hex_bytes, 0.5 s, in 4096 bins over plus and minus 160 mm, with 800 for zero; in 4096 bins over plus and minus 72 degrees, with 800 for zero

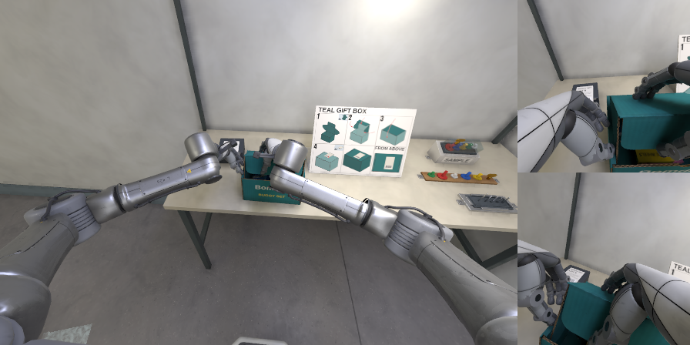R 15 540 585, -32 92 23, 7 -21 97, 80, tips 11 2 134, 25 97 136, 7 100 135, -11 101 131. L -70 570 577, 50 87 -2, 17 -12 -98, 30, tips 15 -28 134, 25 -73 135, 7 -74 135, -12 -75 131. Base. Head 5 46. Camera 1539, 0 72 69, 100 0 0

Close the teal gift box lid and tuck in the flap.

7FD77780587F80982B53A8087CE7F67FF8147F78077FD7FC7FA81D805800800800800800800B29800800800800800800800800800800800800800800800800800
